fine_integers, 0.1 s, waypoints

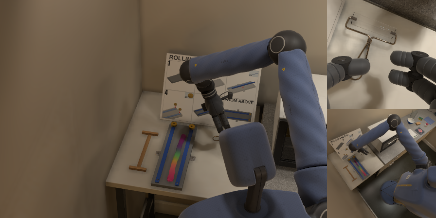R 795 -119 91, -19 -39 -90, -98 7 17, 26, tips 0 -27 158, 15 21 160, -15 22 160. Base. Camera -790 327 1527, 77 -9 -63, -12 -99 0
79499,-11906,9117,18844,-19545,2128,2617,0,-2737,15835,1517,2108,16021,-1517,2152,15997,0,0,0

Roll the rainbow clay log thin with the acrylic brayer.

80487,-13429,8691,18738,-19754,2094,2218,0,-2445,15873,1517,2079,16028,-1517,2183,16021,-4,-9,-7
